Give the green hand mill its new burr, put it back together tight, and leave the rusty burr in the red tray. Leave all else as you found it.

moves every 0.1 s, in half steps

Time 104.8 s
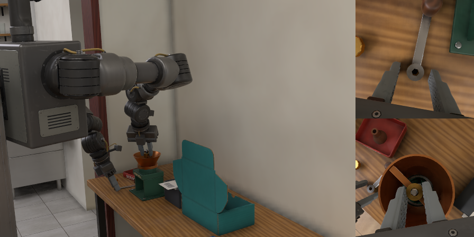C511 R464622695509589546598500482023e495535621 L429661709533593515540500408038e368554729

R500508500 L502498500500500500462
hold
hold
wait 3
R500502500500500500517
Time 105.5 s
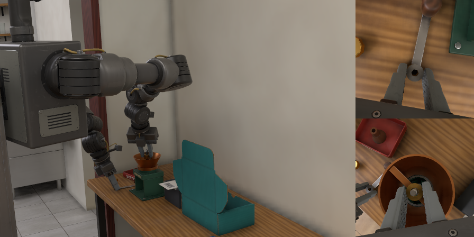C511 R464623695509588546598500481023e495535621 L430661709533593515540500408024e368554729

hold
hold
hold
hold
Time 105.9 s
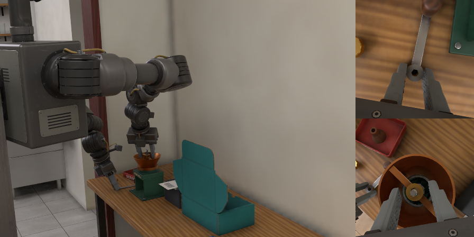C511 R464624695508589546598500482040e495536621 L430661709533593515540500408024e368554729

hold
R500492498 L500492500
R500480498 L500480500
R500460500500500500520 L500456500
R500438500 L500428498e495448516
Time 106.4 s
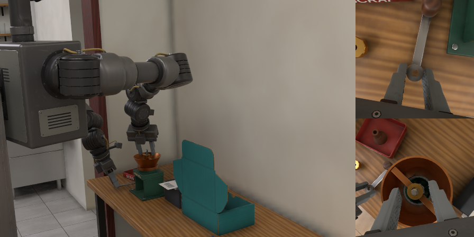C511 R464620695508588546598500482040e495533621 L430656709533593515540500408024e367551730

R512430495500502500500 L500406500e497432516
R529444487500506500500 L500396498500502500500e495422516
R555468479498510500500 L508390494500504500500
R582494470498516502500 L518390491500506500500
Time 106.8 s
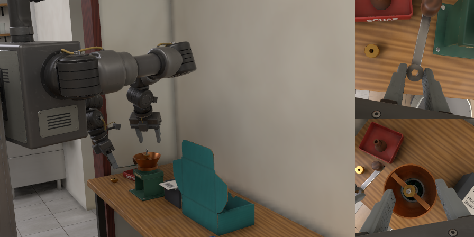C511 R470608693510589545597500478060e499525617 L430635708534593514539500408024e366536733

R598508465498520502500e546498454 L535396488500512500500
R604514461498520500500e544498456 L553404479500518502500
R606512461498520500500 L571414471500524502500
R604512459498522502500 L582432464500530500500
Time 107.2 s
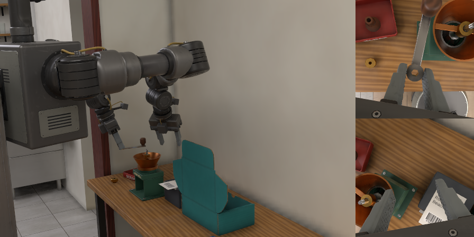C511 R491610685516589542593500464060e509525608 L440615704535593510528500404024e373521731

R604514459498522502500 L590448462500532498500e563462475
R602514461498520500500 L592464461500534498500
R598512465498520500500 L582484466500530500500
R592512466498520500500 L563512473500522500500
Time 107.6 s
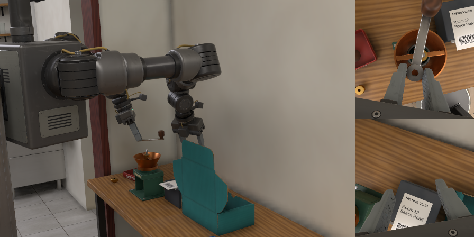C511 R512613677521590538587501450060e516526598 L459607697536593502504500400024e387516726

R573510472498516500500 L539528484500514498500
R549506480498510500500 L514532495
R527502489 L502524500
L498512500
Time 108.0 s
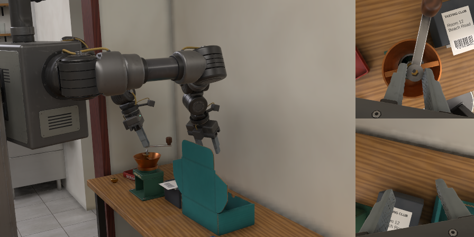C511 R524615673524591535582500443060e519527593 L464613695536593500498500400024e392521724

hold
hold
hold
R500500500 L500502500
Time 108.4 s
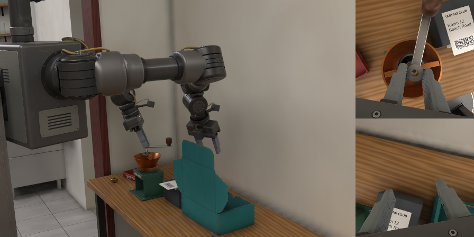C511 R525615673524591535582500443060e519528593 L464613694537593500498500400024e392521724

L498506500
L498510500498502500500
L500510500
L500510500
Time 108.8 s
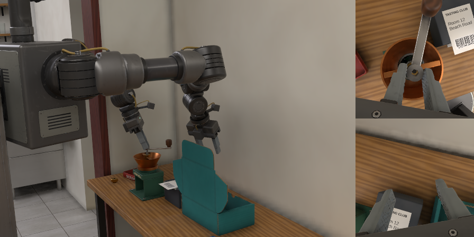C511 R524615673524591535582500443060e519528593 L464615694536593498497499400024e392523724

L500510500
L500510498
L500510498
L500512500
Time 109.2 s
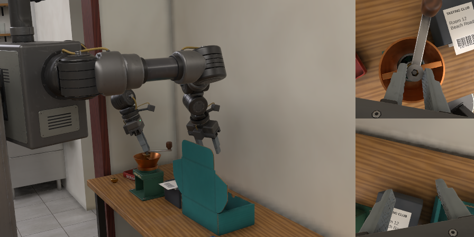C511 R525615673524591535582500443060e519528593 L464618694536593499497499400024e392524724

L498512500
L498512500
L500510500
L500508500
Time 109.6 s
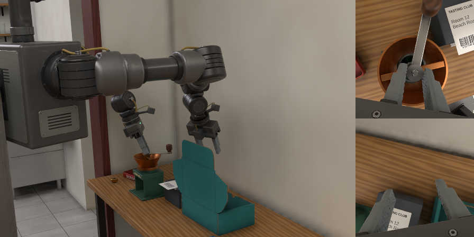C511 R525615673524591535582500443060e519528593 L464620695537593499497499400024e392527724

hold
hold
hold
L498502500500500500518
hold
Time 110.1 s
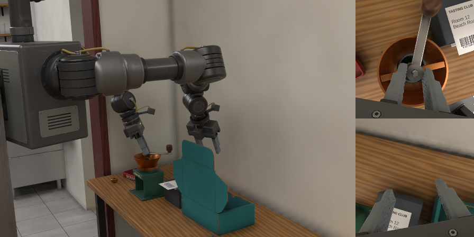C511 R524615673524591535582500443060e519528593 L464621695537593499497500400024e392527724

hold
hold
L500494498
L500482498
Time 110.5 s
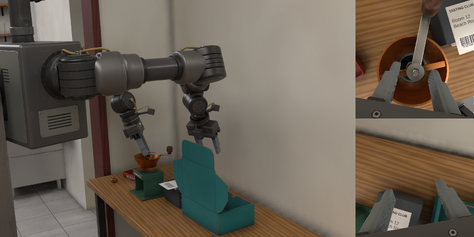C511 R524615673524591535582500443060e519528593 L464621694537593499497500400042e392527724

L500466500
L498448504500498500500e496454500
L490448509500492502503e488454503
L477470521498484506500
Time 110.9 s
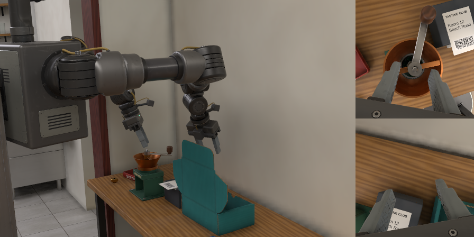C511 R525615673524591535582500443060e519527593 L463612695536593500500500400045e390519725

L464500534496476510500
L454526544493470512500
L450540548493466512500
L450542548493466512500
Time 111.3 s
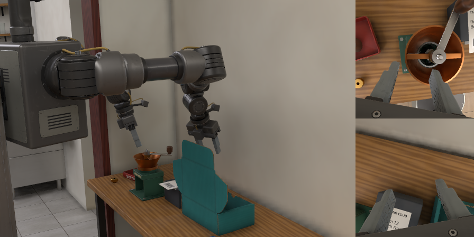C511 R524615673524591535582500443060e519528593 L454615704529596502521496402045e385521727

L450540548495466512500
L448540547495466512500
L448540547495466512500
L448542547493466512500e475520511
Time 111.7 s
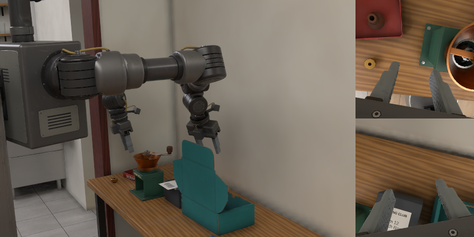C511 R524615673524591535582500443060e519527593 L443624714520598505544495411045e379526730

L450542546493466512500e480518507
L450540546493466512500e478520507
L450540544493466512500e476526507
L450540546495466512500e480526505
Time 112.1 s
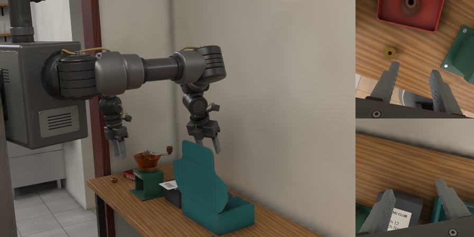C511 R524615673524591535582500443060e519528593 L433632723511599503566495425045e374531731

L454544540495466512500e490526502
L464550530496466510500
L475552519496470510500
L488542509496478508500
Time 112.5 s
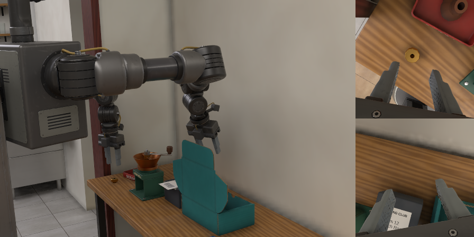C511 R524615673524591535582500443060e519528593 L424643730502600501582499443045e373537731

L498526502498488504500
L500512498500494502500
hold
hold
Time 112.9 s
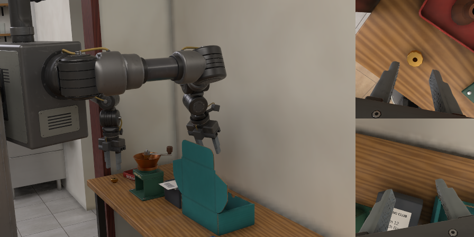C511 R525615673524591535582500443060e519528593 L424646730500600500586500448045e375540730

L500506500
L500518500
L500536500
L500548500
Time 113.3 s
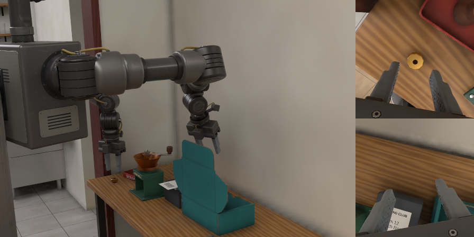C511 R524615673524591535582500443060e519528593 L424650731500600500586500448045e376543730

L500550498
L500544498
L500532500
L500520500
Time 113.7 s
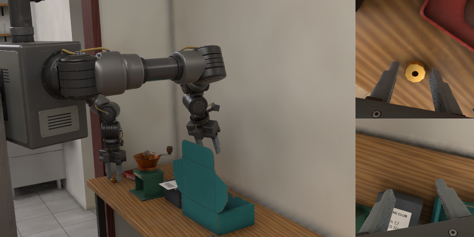C511 R524615673524591535582500443060e519528593 L424659730500600500585500448045e378549727

hold
L500502500
hold
L500500500500500500460
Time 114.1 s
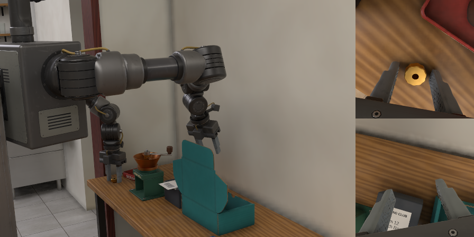C511 R524615673524591535582500443060e519528593 L424661730500600500585500448045e378550727

L500500500500500500460
L500500500500500500460
hold
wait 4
L500486498
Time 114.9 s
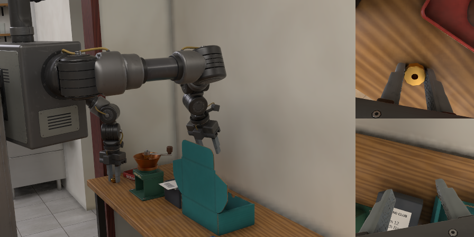C511 R524615673524591535582500443060e519528593 L424661731500600500585500448029e378550727

L502470498
L504444498500496500500
L506422492500492500500
L515410485500482500500e495440512
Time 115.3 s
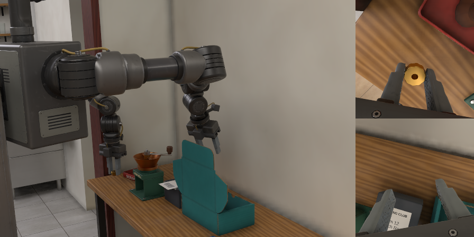C511 R525615673524591535582500443060e519528593 L425650730500600500587500450029e376544729

L523408477500472500500
L527422473500466502500
L529438471498464502500
L531452472498464500500
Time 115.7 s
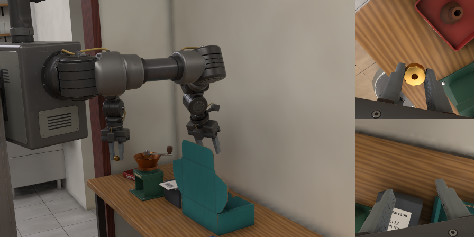C511 R524615673524591535582500443060e519528593 L430634725500600500596500472029e378534730

L531460472500464500500
L531464472500462500500
L532468470500462500500
L532472470500464500500
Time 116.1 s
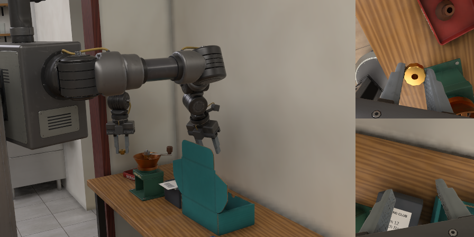C511 R524615673524591535582500443060e519528593 L436627719500600500600500495029e383532728

L531476472500464500500e537480488
L531476472500464500500e537472486
L531474472500464500500e535474486
L532474470500462500500e533478484
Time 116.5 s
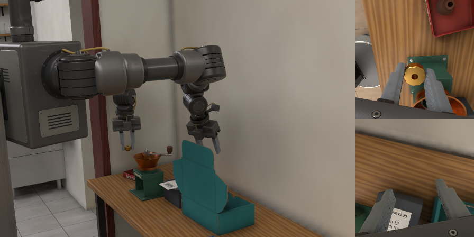C511 R525615673524591535582500443060e519527593 L444621713500600500597500525029e390527725

L531474472500462500500e535474480
L530476469498464500500e531478482
L531472472498464500500e531476480
Re500496502 L532476470500464500500e533474478
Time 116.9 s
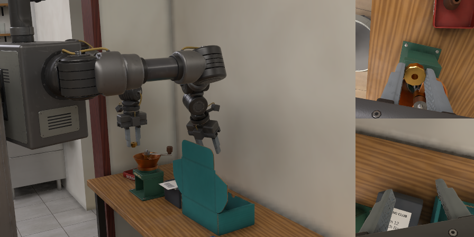C511 R524615673524591535582500443060e519528593 L450616706500600500587500550029e396522721

L533474472500462500500e533478478
L531474472500462500500e533480476
L529476471500462500500e529476475
L531476472500464500500e529480475
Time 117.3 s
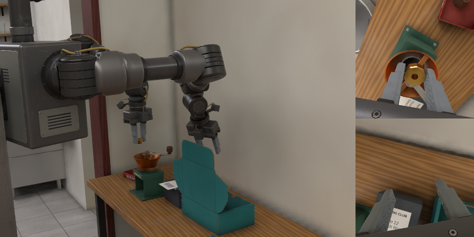C511 R524615673524591535582500443060e519527593 L457610700500600500569500572029e403517716

L531480472500464500500e527488477
L527498473500468500500e527496477
L521518479500474500500e527504477
L513526489500484500500e519508485
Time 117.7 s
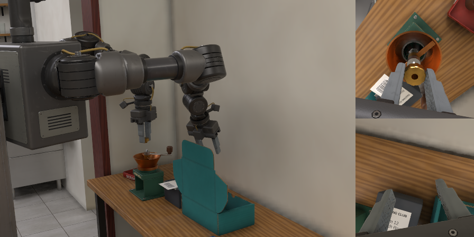C511 R524615673524591535582500443060e519527593 L463610695500600500551500586029e409516711

L504528496
L500518498
hold
hold
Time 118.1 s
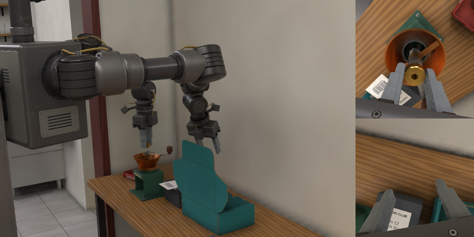C511 R525615673524591535582500443060e519527593 L464614694500600500548500588029e411518710

hold
L500500500
L500502500
L500506500
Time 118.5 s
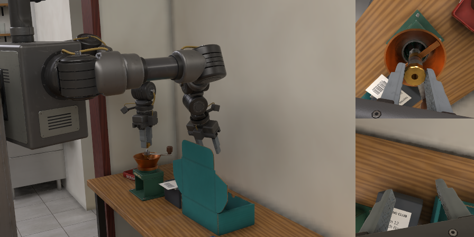C511 R525615673524591535582500443060e519527593 L464614694500600500548500588029e411518710

L500510500
L500510500
L500508500
L500508500
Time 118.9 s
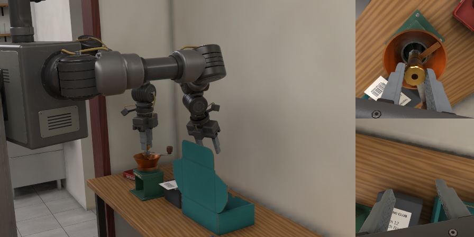C511 R525615673524591535582500443060e519527593 L464616695500600500548500588029e411520710

hold
hold
L500500500500546500500
L500502500500592500500
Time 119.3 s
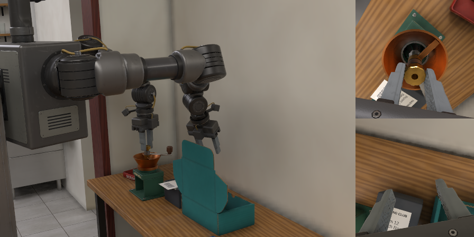C511 R524615673524591535582500443060e519527593 L464617694500600500558500581029e411520710

L500502500500612500500
L500502500500616500500e509468486
L500502500500616500500
L500502500500614500500
